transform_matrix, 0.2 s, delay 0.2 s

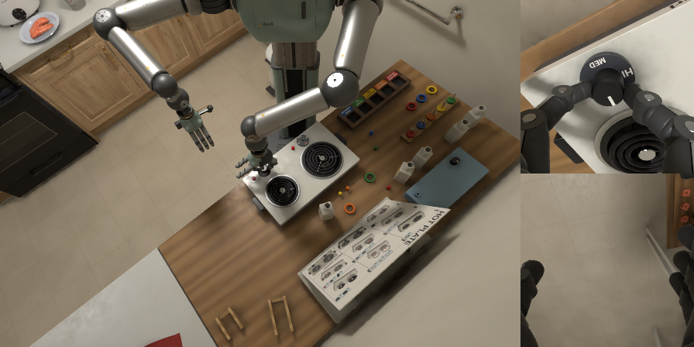R 388 -343 183, 0 0 -100, 78 62 0, 115, tips 0 -67 145, 23 66 147, 0 66 147, -23 66 147. L 481 -78 98, 0 -1 -100, -26 96 -1, 24, tips 0 22 145, 23 -103 129, 0 -19 147, -23 -103 129. Base. Camera 964 122 1204, -38 -17 -91, -13 98 -13
right matrix: -0.624 0.781 0.001 0.388 0.781 0.624 0.002 -0.343 0.001 0.002 -1.000 0.183; gripper: 0.115; thumb: 0.000 -0.067 0.145; index: 0.023 0.066 0.147; middle: 0.000 0.066 0.147; ring: -0.023 0.066 0.147
left matrix: -0.965 -0.264 0.002 0.481 -0.264 0.964 -0.012 -0.078 0.001 -0.012 -1.000 0.098; gripper: 0.024; thumb: 0.000 0.022 0.145; index: 0.023 -0.103 0.129; middle: 0.000 -0.019 0.147; ring: -0.023 -0.103 0.129
base: 0.000 0.000 0.000

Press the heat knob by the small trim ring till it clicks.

right matrix: -0.624 0.781 0.001 0.388 0.781 0.624 0.001 -0.343 0.000 0.001 -1.000 0.183; index: 0.023 0.065 0.147; ring: -0.023 0.065 0.147
left matrix: -0.964 -0.264 0.003 0.481 -0.264 0.964 -0.011 -0.079 0.000 -0.012 -1.000 0.101; gripper: 0.045; thumb: 0.000 0.033 0.145; middle: 0.000 -0.029 0.147; ring: -0.023 -0.102 0.129
